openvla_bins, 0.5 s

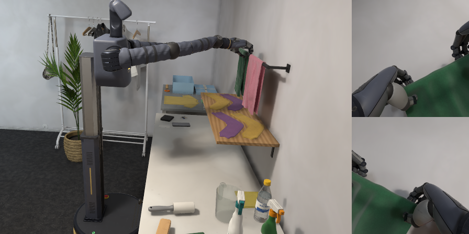R 441 -397 1855, 59 63 51, 79 -57 -21, 32, tips 15 24 124, 21 71 125, 4 72 125, -13 69 122, -27 71 109. L 443 -460 2024, 75 66 -1, -63 73 27, 29, tips 15 -26 124, 21 -69 125, 4 -71 125, -13 -69 122, -28 -71 109. Base. Camera 1042, 6 -93 -35

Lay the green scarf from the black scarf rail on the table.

128 128 128 128 128 128 76 128 131 128 128 127 128 128 128 128 128 125 128 128 125 128 128 128 128 128 128 128 69 128 126 128 128 131 128 128 130 128 128 131 128 128 131 128 128 128 128
